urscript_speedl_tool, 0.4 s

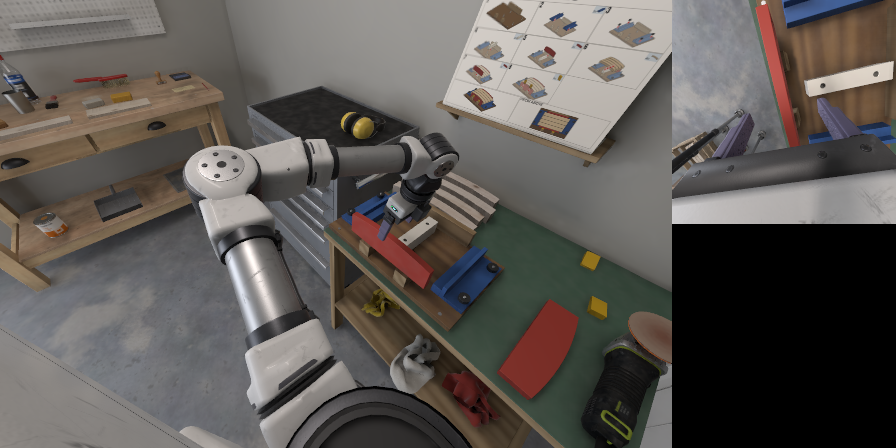R 152 472 465, -14 98 16, 77 1 64, 89. Base. Head 22 45. Camera 662, 0 71 71, 100 0 0

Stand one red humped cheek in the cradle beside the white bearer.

speedl(in_tool([-0.005, 0.000, 0.028, -0.02, 0.00, 0.00]), a=5)
rq_move(177)
set_base([0.000, 0.000, 0.000])
set_head([0.00, 0.00])
